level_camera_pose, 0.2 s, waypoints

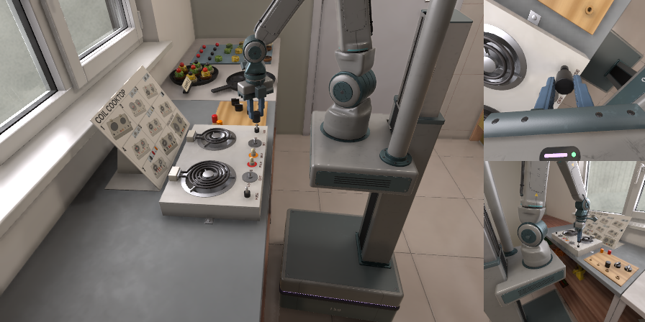R 25 541 983, 0 100 0, 89 0 46, 28. Base. Camera 668, -3 60 80, 100 4 0
R506635496500600500589500546028 B500500500

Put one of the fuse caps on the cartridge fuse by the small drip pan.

R507636495500600500588500548024
